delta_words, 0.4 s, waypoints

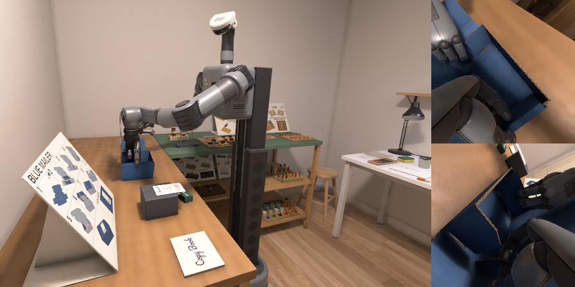R -446 407 1226, -40 90 -15, 29 -3 -96, 0, tips 17 37 107, 24 50 108, 6 45 64, -14 43 56. L -347 377 1043, 16 88 -45, 30 -47 -83, 15, tips 17 -25 123, 24 -57 125, 6 -58 124, -13 -41 62. Base. Camera 452, 1 25 97, 100 -4 0

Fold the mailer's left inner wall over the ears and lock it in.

R left 1 down 3 tipaway 0t504517490i499486490m500500500r500500500 L left 1 down 6 away 1 tipaway 0 close 15t501492499i500501500m500501500r500500500
